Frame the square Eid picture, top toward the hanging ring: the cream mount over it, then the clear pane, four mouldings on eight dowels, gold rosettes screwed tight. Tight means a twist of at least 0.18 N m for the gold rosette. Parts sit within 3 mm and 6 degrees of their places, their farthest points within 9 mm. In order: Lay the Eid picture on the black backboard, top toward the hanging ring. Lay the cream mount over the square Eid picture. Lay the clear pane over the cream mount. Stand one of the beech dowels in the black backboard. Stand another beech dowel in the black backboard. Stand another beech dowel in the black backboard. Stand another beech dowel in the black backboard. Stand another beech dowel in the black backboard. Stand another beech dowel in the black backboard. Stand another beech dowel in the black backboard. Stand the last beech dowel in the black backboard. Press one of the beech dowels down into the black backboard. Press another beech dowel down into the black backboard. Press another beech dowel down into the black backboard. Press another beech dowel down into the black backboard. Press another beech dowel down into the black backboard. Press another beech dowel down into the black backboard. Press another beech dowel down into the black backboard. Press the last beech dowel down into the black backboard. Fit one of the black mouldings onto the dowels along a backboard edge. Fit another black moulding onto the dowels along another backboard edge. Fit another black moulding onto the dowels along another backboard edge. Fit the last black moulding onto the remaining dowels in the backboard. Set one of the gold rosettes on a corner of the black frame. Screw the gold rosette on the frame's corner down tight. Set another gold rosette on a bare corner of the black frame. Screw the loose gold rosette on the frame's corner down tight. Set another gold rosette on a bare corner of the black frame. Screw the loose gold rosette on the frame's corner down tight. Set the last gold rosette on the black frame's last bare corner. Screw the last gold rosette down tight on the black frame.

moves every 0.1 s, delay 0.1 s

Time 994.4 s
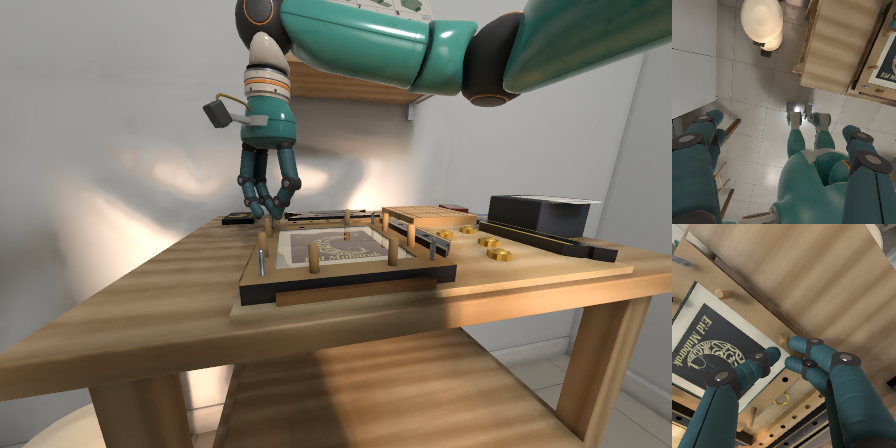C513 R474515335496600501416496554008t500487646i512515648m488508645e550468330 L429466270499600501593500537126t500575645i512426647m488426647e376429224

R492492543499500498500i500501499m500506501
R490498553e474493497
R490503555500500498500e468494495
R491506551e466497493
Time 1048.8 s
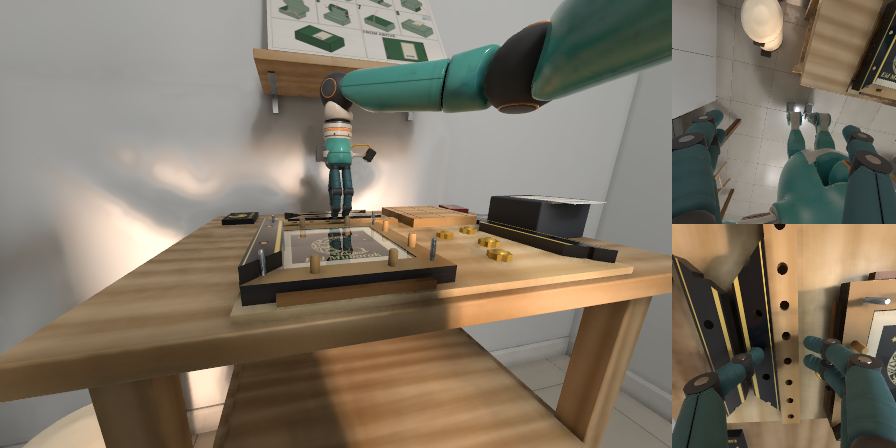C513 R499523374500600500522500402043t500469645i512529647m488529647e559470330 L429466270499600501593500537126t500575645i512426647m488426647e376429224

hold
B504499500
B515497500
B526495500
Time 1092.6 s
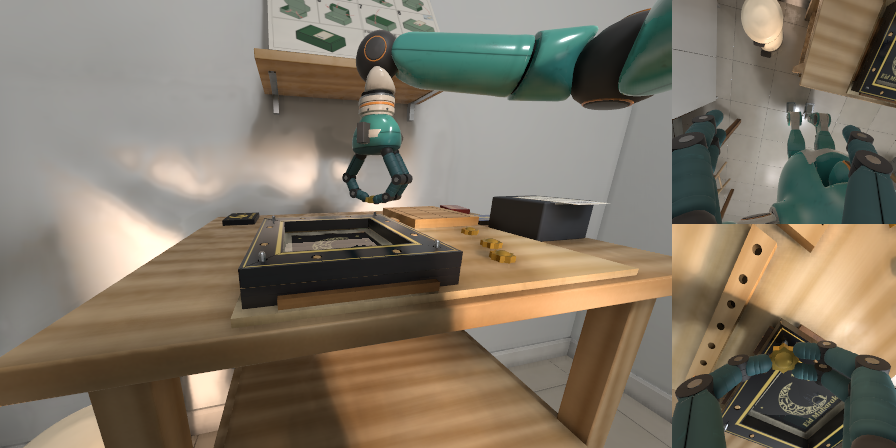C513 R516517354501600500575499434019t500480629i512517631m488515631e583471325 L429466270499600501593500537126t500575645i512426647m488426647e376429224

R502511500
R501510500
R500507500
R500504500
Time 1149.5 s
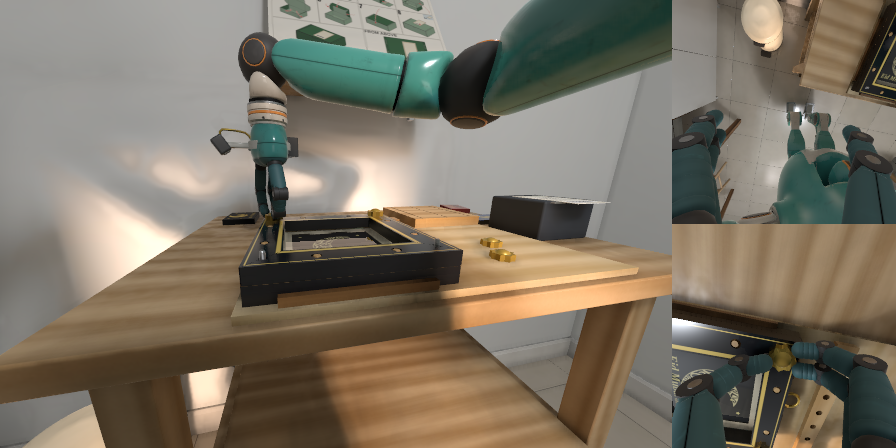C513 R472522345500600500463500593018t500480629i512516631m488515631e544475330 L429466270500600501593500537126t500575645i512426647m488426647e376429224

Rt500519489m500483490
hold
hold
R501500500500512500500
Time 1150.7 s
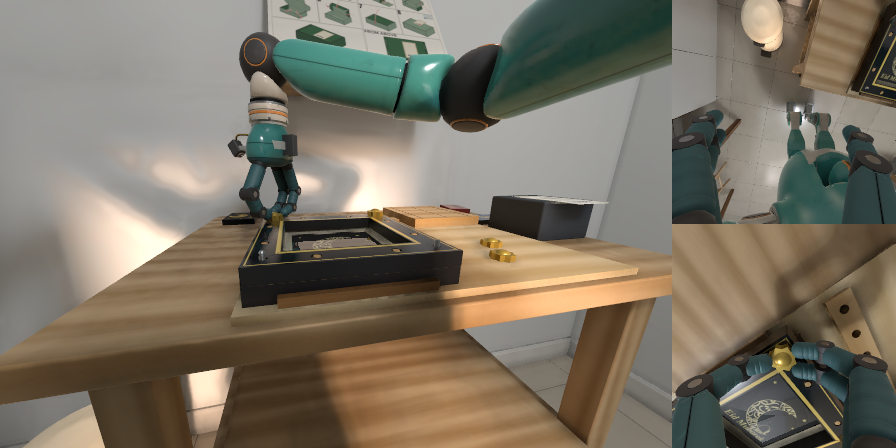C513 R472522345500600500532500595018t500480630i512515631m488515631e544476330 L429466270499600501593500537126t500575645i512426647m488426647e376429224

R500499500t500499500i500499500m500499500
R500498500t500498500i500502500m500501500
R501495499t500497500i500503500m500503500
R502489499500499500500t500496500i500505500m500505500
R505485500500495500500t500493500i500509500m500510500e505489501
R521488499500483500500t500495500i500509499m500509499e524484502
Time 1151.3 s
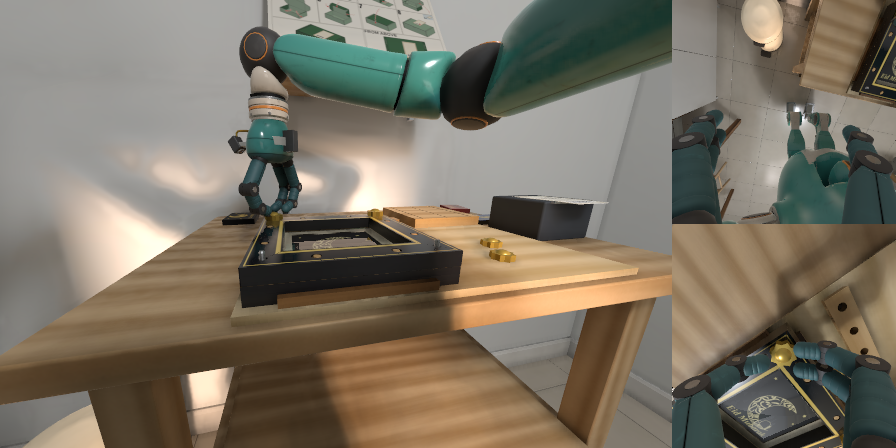C513 R473519345500600500532500595024t500477630i512518632m488518632e544475330 L429466270499600501593500537126t500575645i512426647m488426647e376429224

R541494497500470500500i500506499e542487502
R556498496500460500500e557494498
R563501495499454500500t500501500m500501500e563497493
R565500495499452500500t500501500
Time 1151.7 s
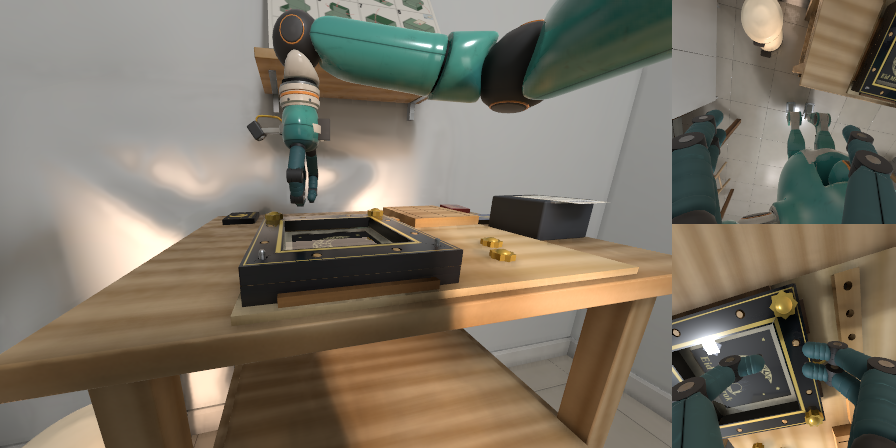C513 R488516344500600500492500600037t500472629i512526631m488526631e561470330 L429466270500600501593500537126t500575645i512426647m488426647e376429224

R566500495499452500500
R566499495500451500500
R566500495500451499500
R565500495500452499500
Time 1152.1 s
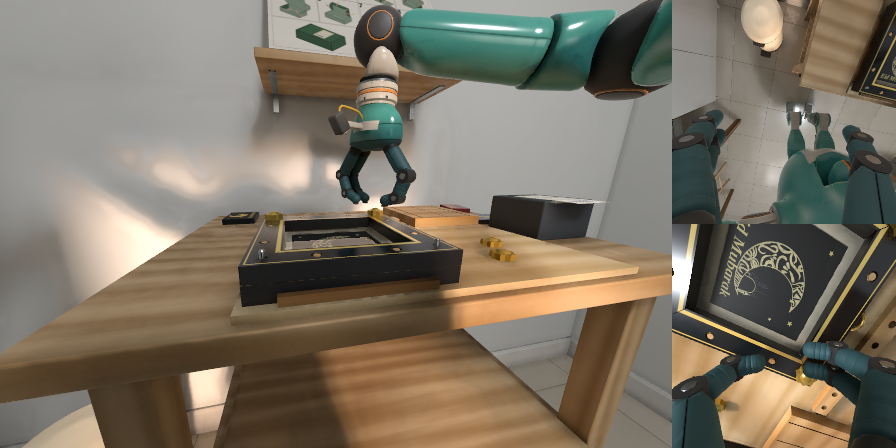C513 R517516342499600500427500569036t500473629i512526631m488526631e589468322 L429465270500600501593500537126t500575645i512426647m488426647e376429224

R563500496499453500500
R561500496499454500500
R558500496500456500500
R549505496500463499500
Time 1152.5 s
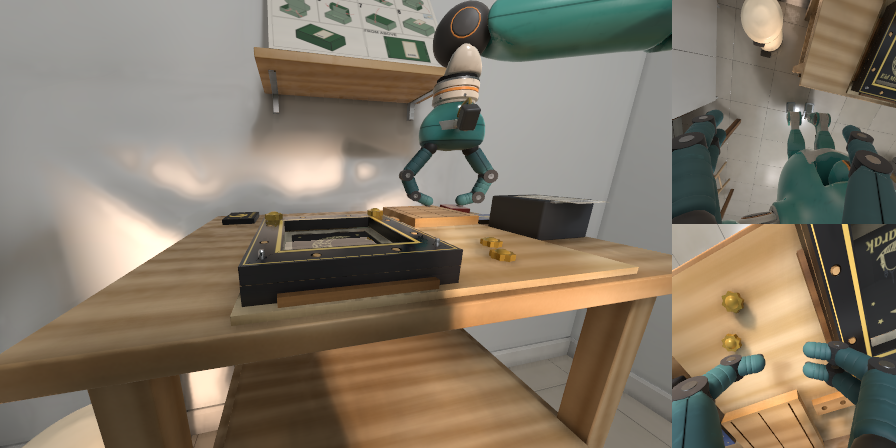C513 R545516340500600499400500505036t500473629i512526631m488526631e611459305 L429465270500600501593500537126t500575645i512426647m488426647e376429224

R537512497500472499500
R522517499500483500500
R509518500500493500500
R501513500
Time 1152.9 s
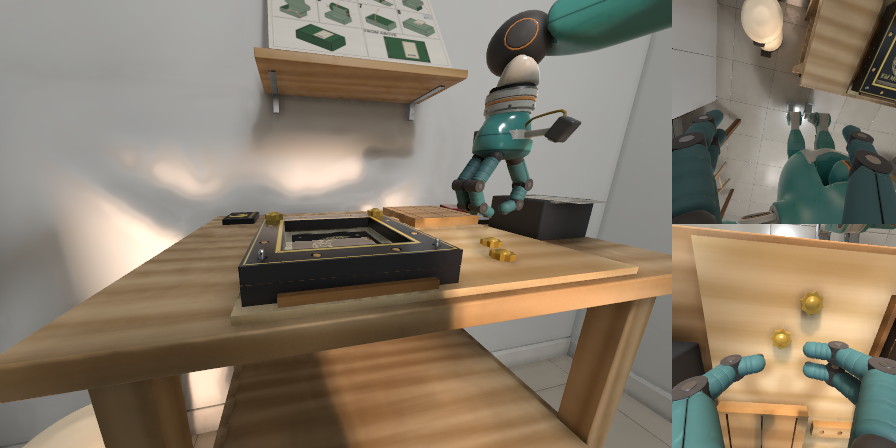C513 R562520338500600500407500463036t500473629i512526631m488526631e619450292 L429465270500600501593500537126t500575645i512426647m488426647e376429224

R499506500
hold
hold
hold
R500508500
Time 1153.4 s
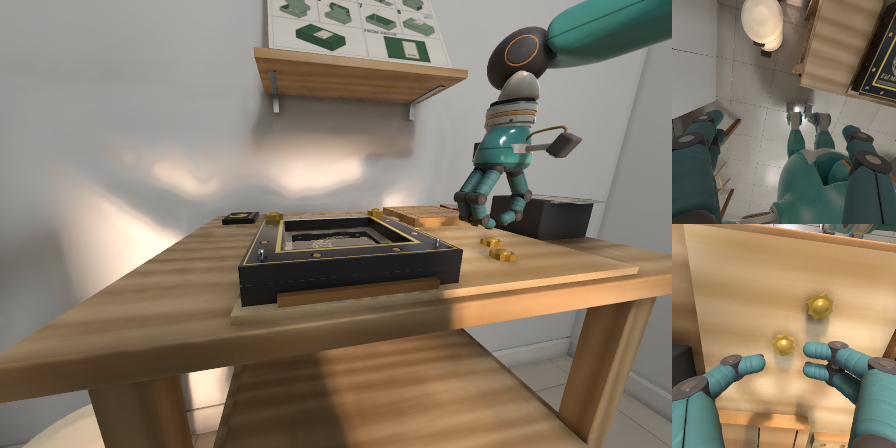C513 R562524338501600500407500462036t500473629i512526631m488526631e619450292 L429465270499600501593500537126t500575645i512426647m488426647e376429224

R500517499
R500519499
R500517500
R500510500
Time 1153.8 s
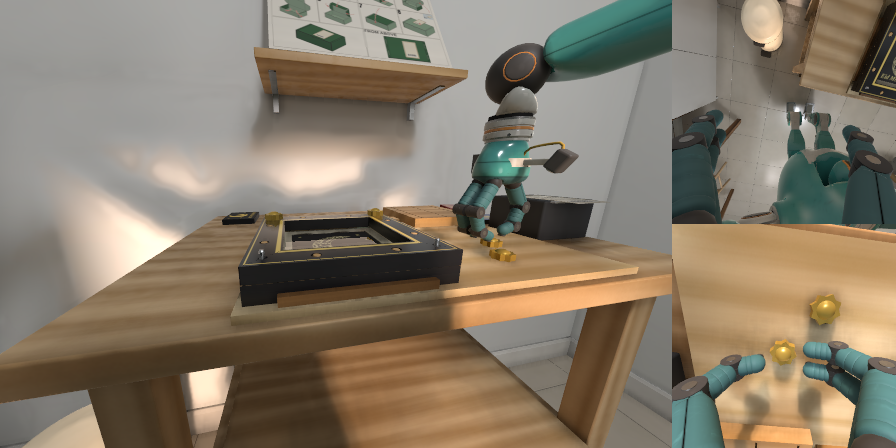C513 R562529338501600499407500462036t500473629i512526631m488526631e618452293 L429465270499600501593500537126t500575645i512426647m488426647e376429224

hold
hold
Rt500505500i500495500m500495500
hold
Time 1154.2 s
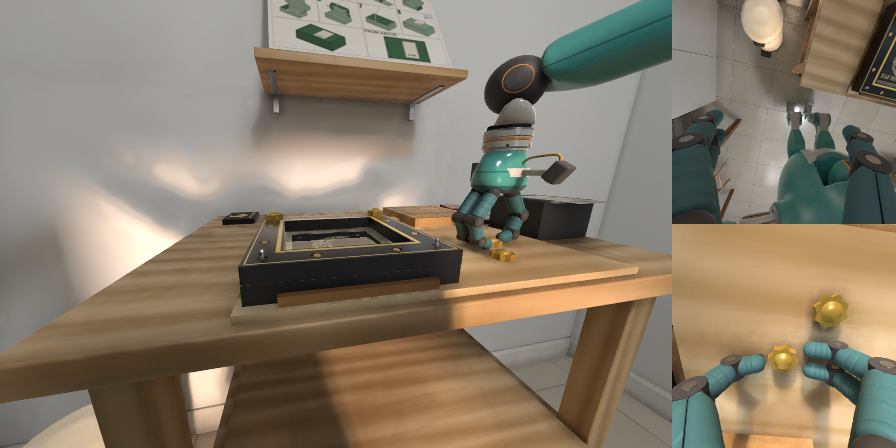C513 R562532338501600500407500462036t500473629i512526631m488526631e618453294 L429465270499600501593500537126t500575645i512426647m488426647e376429224

Ri500495500m500495500
Rt500502500i500495500m500495500
Rt500502500i500495500m500495500
Rt500502500i500495500m500495500
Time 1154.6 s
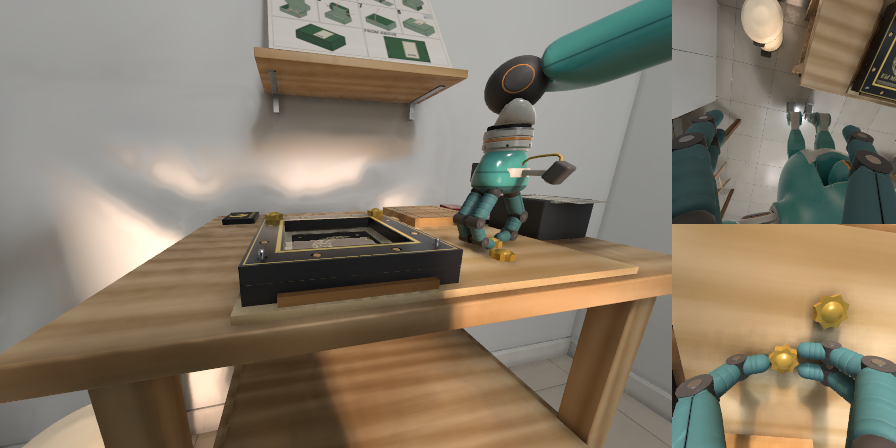C513 R562532338501600500407500462025t500478630i512520631m488520631e618453294 L429465270499600501593500537126t500575645i512426647m488426647e376429224

Rt500503500i500495500m500495500
Rt500499500i500500499m500495500
Ri500501500m500495500
Rt500502499i500498499m500499499
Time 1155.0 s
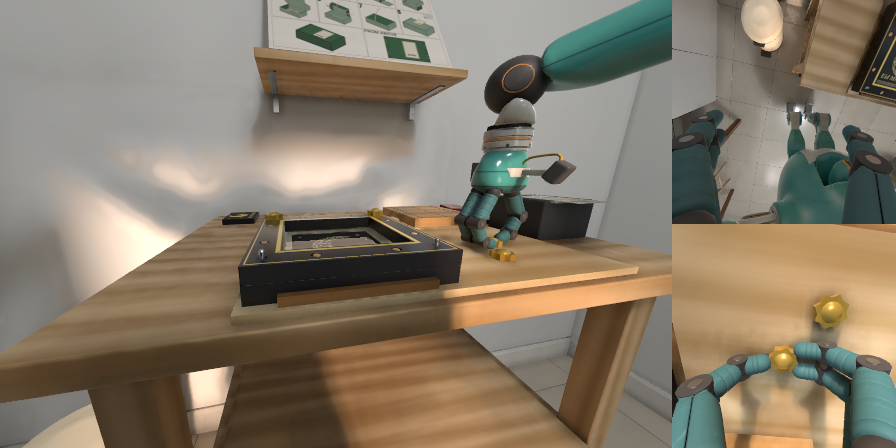C513 R562531338501600500407500462021t500478630i512518631m488515631e618453294 L429465270499600501593500537126t500575645i512426647m488426647e376429224

Rt500506497i500495498m500498498
hold
R500496500t500504498i500497499
R500488500t500504499i500496499
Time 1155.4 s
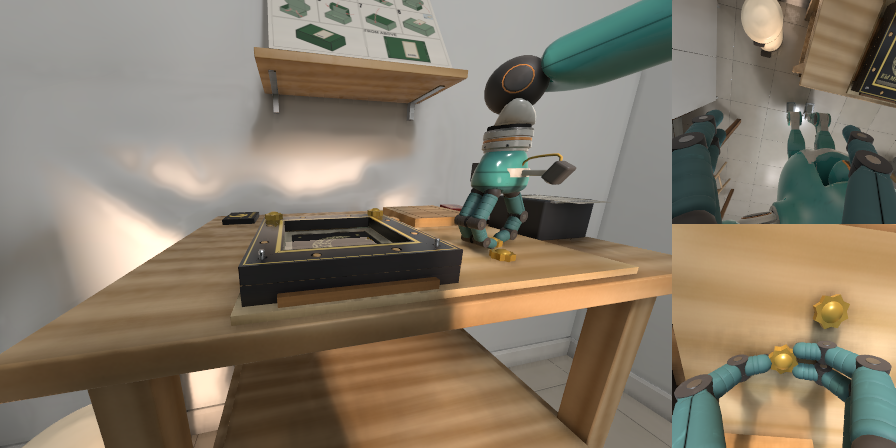C513 R562531338501600499407500462020t500479629i512517630m488515630e618453294 L429465270499600501593500537126t500575645i512426647m488426647e376429224

R500477501t500505498i500495498m500496498
R500467501500499500500
R495467496500490500500t500506498i500494498m500495498
R486475489500474500500
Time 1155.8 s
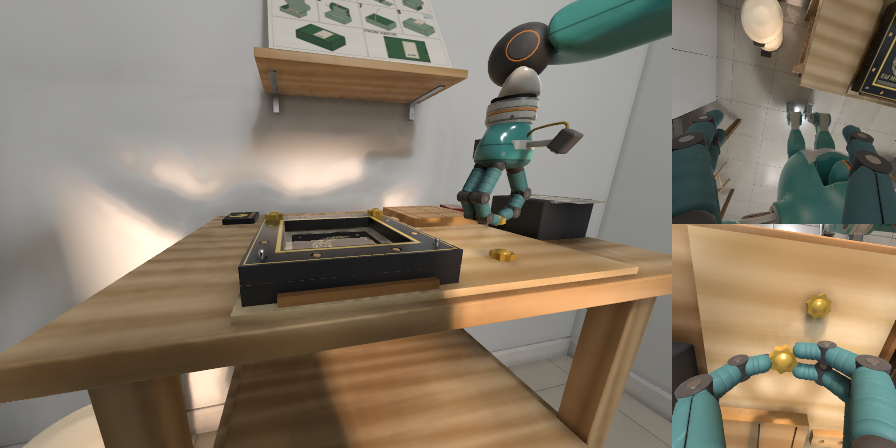C513 R562520338501600500408500460019t500480629i512517631m488515630e619450292 L429465270499600501593500537126t500575645i512426647m488426647e376429224

R480486483500461500500
R478495481500455500500
R477499481499453500500t500507497i500493497m500494497
R476500481499453500500t500508497
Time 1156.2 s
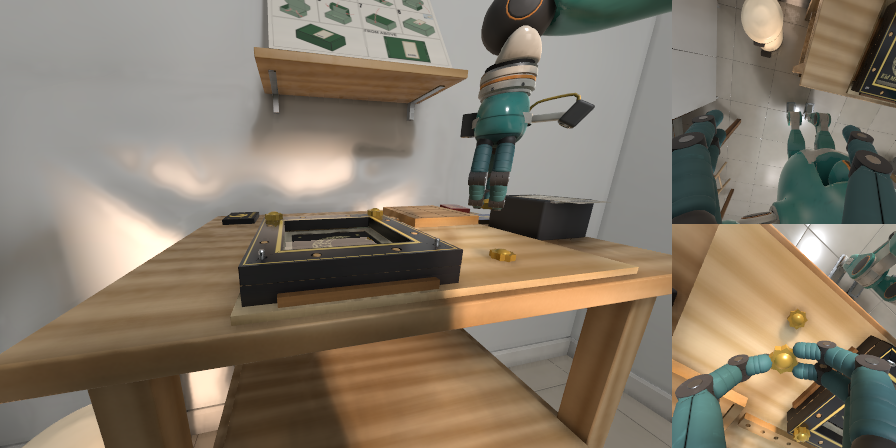C513 R553515331501600500446500416019t500480629i512517631m488515631e618450293 L429465270499600501593500537126t500575645i512426647m488426647e376429224

R476500480500453500500i500492497m500493497e492508514
R476500480500452501500i500492496
R476500480499452501500
R477501480499453500500
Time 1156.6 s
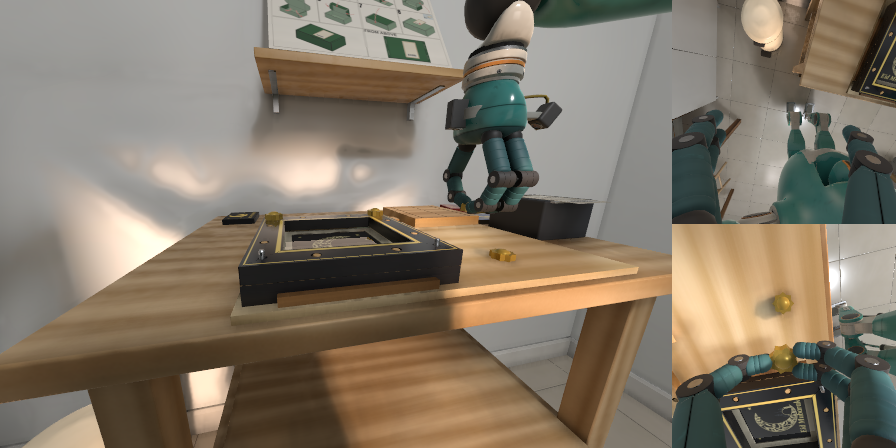C513 R542515322500600500515500401019t500480630i512517631m488515631e615454299 L429465270499600501593500537126t500575645i512426647m488426647e376429224

R477500481500453500500
R477500481500453501500
R478500481500456500500
R480500483500460500500
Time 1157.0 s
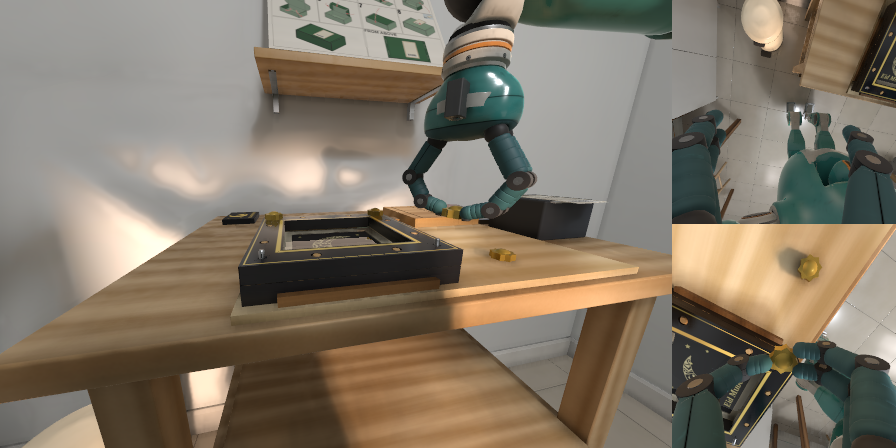C513 R532515313500600500576500435019t500480630i512517631m488515631e608461308 L429465270499600501593500537126t500575645i512426647m488426647e376429224

R484500487499468500500e482508515
R489500491499478500500
R494500495500488501500
R498500498500495501500
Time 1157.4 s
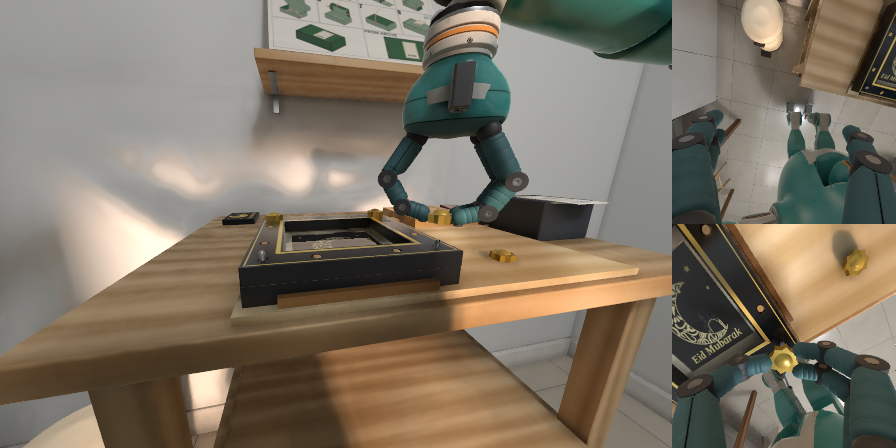C513 R526515308500600499596500473019t500480630i512517631m488515631e600466315 L429466270499600501593500537126t500575645i512426647m488426647e376429224

R500500500500499500500
R500500500
hold
hold
hold
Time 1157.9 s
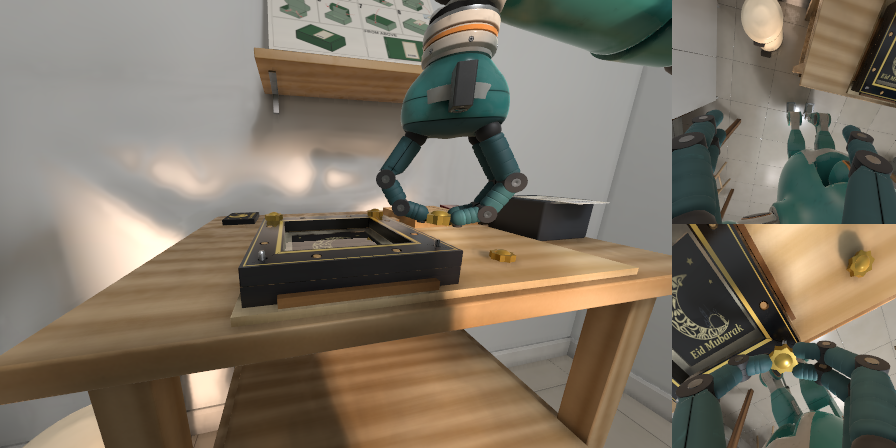C513 R526515308500600500597500475019t500480630i512517631m488515631e600466316 L429466270499600501593500537126t500575645i512426647m488426647e376429224

hold
R501505501
R501510502
R501512502
R501511501
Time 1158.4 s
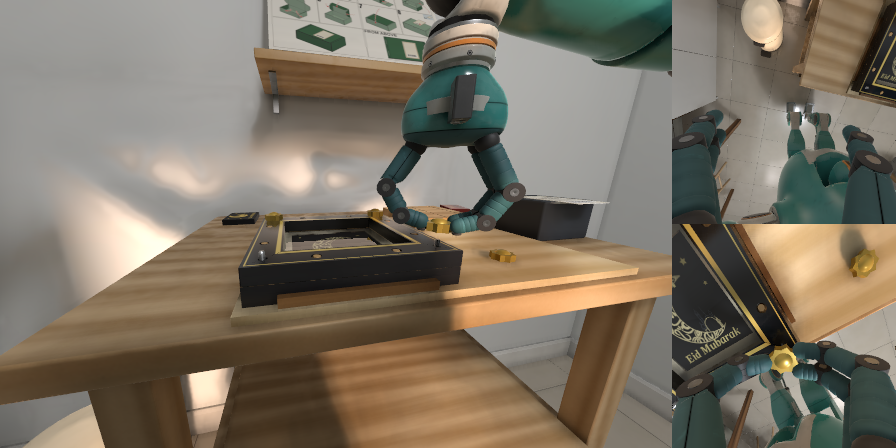C513 R526518308500600499597500475019t500480630i512517631m488515631e600467315 L429466270499600501593500537126t500575645i512426647m488426647e376429224

R501509500
R500507500
hold
hold
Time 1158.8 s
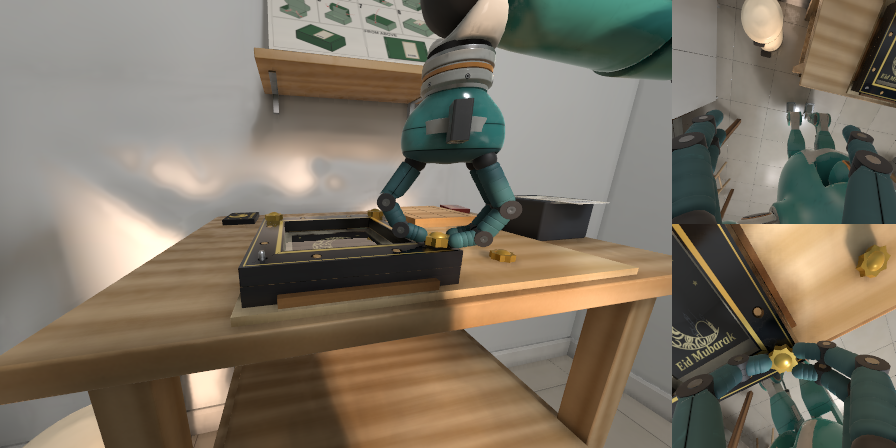C513 R526521309500600500597500475019t500480630i512517630m488515631e601469315 L429466270499600501593500537126t500575645i512426647m488426647e376429224

R499502500500524500500i500491496m500493496
R499502500500547500500t500509496
R499501500500556500500
R499501500500558500500
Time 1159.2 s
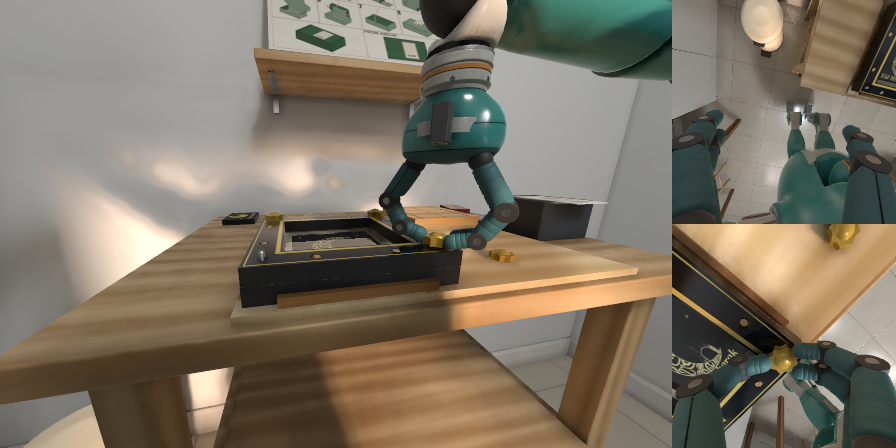C513 R526521309500600499577500436019t500480630i512517630m488515630e600469315 L429466270499600501593500537126t500575645i512426647m488426647e376429224

R499501500500558500500e500496500
R499501500500558500500
R499501500500558500500
R499501500500558500500
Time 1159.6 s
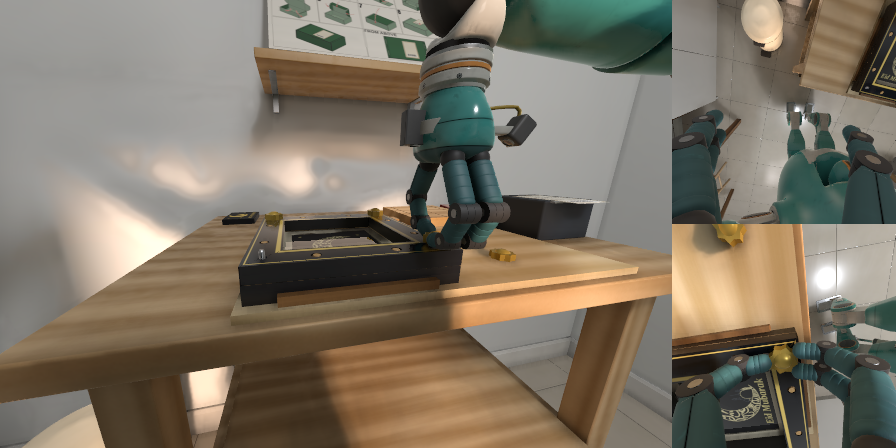C513 R526521309500600499501499400019t500480630i512516630m488515630e600467315 L429465270499600501593500537126t500575645i512426647m488426647e376429224

R499501500500557500500
R500501500500557500500
R500501500500558500500
R500501500500558499500e500495500
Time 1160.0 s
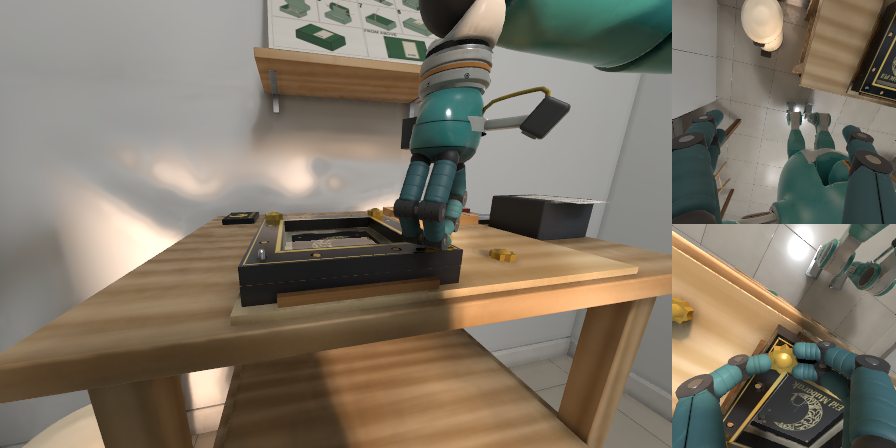C513 R526521309500600499425499433019t500479630i512516630m488515630e601467315 L429465270499600501593500537126t500575645i512426647m488426647e376429224

R500501500500558499500
R500501500500558500500
R500501500500557500500
R500501500500557500500
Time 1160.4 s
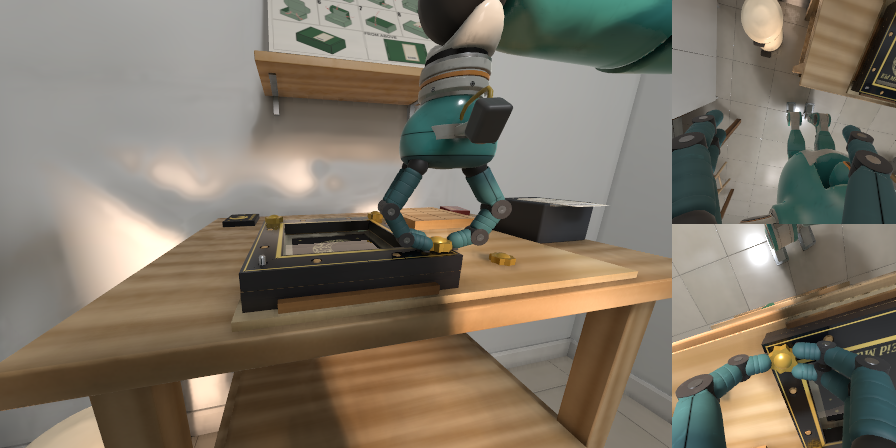C513 R526523309500600499401500513019t500479630i512516630m488515630e601467315 L429467270500600501593500537126t500575645i512426647m488426647e376429224

R500501500500557500500
R500501500500557500500
R500501500500557500500e499496500
R500501500500558500500
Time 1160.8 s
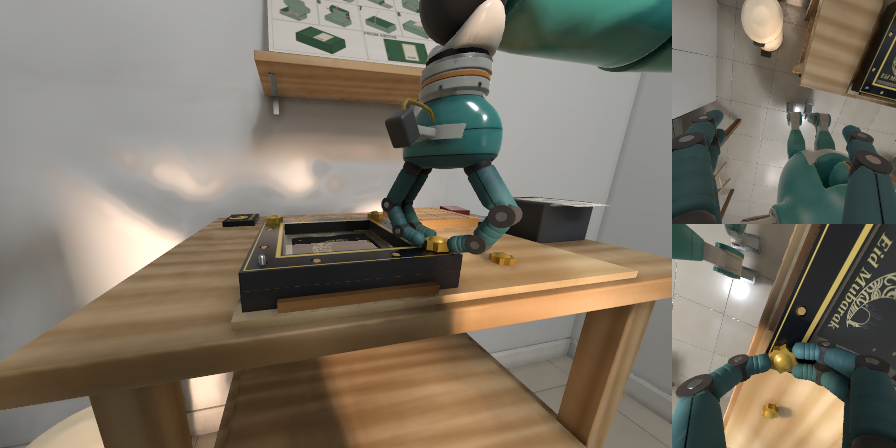C513 R526523309500600500445500583019t500479630i512516630m488515630e601466314 L429466270499600501593500537126t500575645i512426647m488426647e376429224

R500500499500558500500
R500500499500557500500
R500500499499557500500
R500500499499557500500
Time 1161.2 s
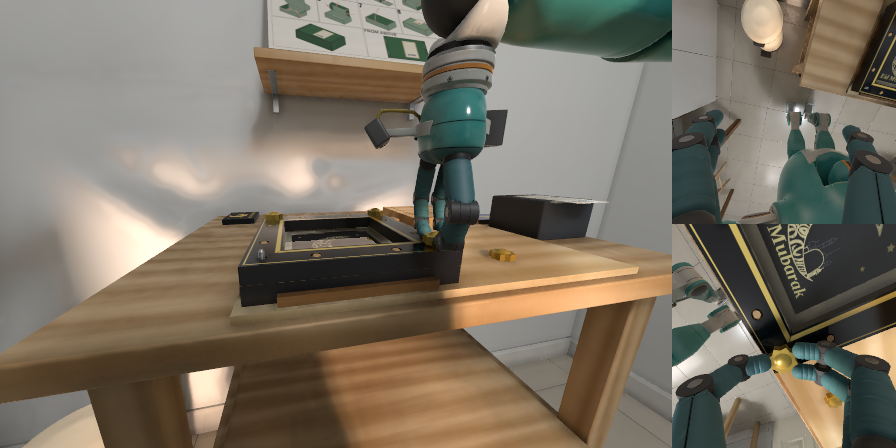C513 R527521309500600500527500596019t500480630i512516630m488515630e601464314 L429465270499600501593500537126t500575645i512426647m488426647e376429224

R500500499500557500500
R500500499500553500500e499497501
R499500499500533500500
R499500500500512500500t500508497i500492496m500494497
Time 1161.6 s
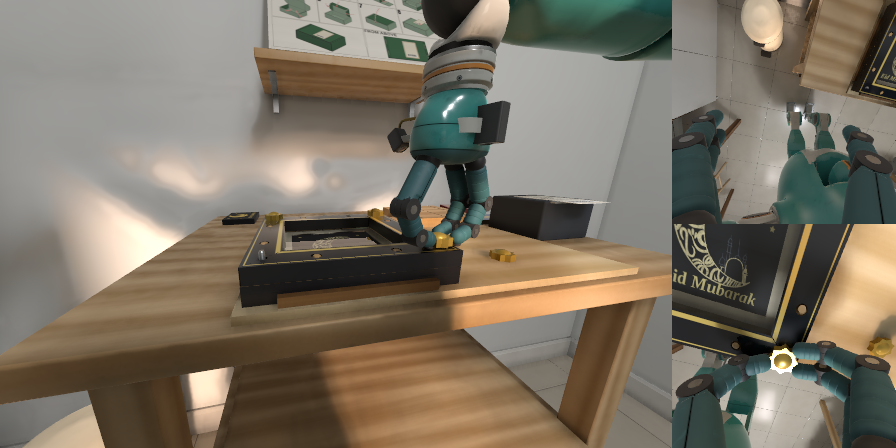C513 R527522309500600500587500549019t500480630i512516630m488515630e601463314 L429466270499600501593500537126t500575645i512426647m488426647e376429224

hold
Rt500509496i500491496m500493497
Rt500507497i500493497m500494497
R500500500499498500500t500502499i500497499m500498499
R500500500499492500500t500499500i500501500m500501500
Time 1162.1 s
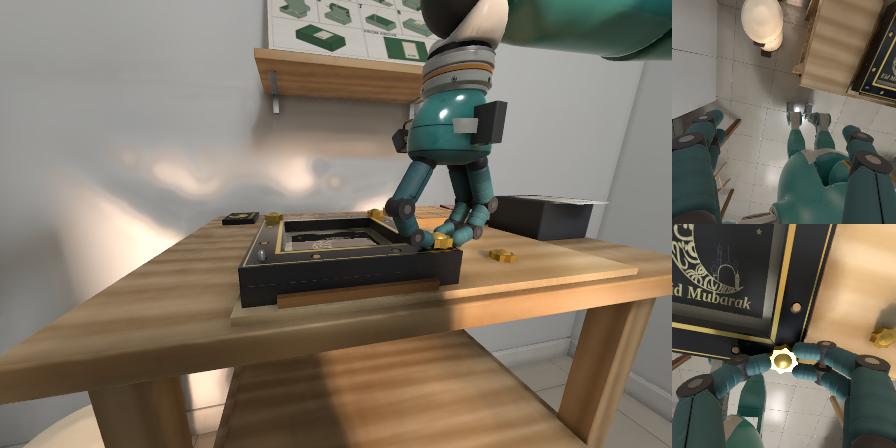C513 R527522309500600500590500545019t500480630i512517631m488515631e601463314 L429466270499600501593500537126t500575645i512426647m488426647e376429224

R500499500500472500500t500498500i500502500m500502500
R500499500500453500500t500496500i500503500m500504500
R500499501500444500500t500496500i500504500m500505500e500499501
R499500501500442500500
